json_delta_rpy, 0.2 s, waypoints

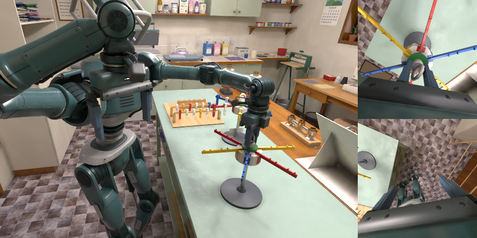R 331 -344 1290, -1 0 -100, -35 -94 0, 110. L 588 47 1093, 0 0 -100, 47 88 0, 29. Base. Camera 602 -693 1511, -34 83 -44, 92 39 3

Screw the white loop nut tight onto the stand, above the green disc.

{"right": {"position": {"x": -0.3, "y": -0.2, "z": 0.0}}, "left": {"position": {"x": -0.8, "y": -0.9, "z": 0.1}, "grip": 0.47}}
